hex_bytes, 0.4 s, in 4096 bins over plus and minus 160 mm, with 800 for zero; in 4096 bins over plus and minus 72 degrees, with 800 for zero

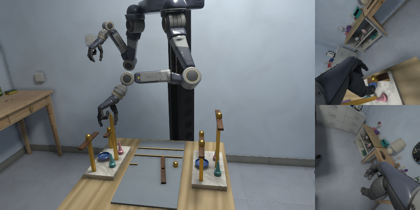R -419 211 1530, 0 100 0, -84 0 -54, 30, tips 15 24 125, 24 70 126, 7 69 125, -10 40 66, -21 39 59. L -263 447 1002, 3 97 -26, 100 0 9, 33, tips 15 -15 124, 15 -80 126, 6 -44 74, -10 -40 66, -21 -39 59. Base. Camera 605, -2 34 94, 100 5 0

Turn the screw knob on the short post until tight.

800800800800800800AEF80080080080080080080080080080080080080080080080D7F77FD7A767F73BC238007FD80180284C801800800800800800800800800800800800800
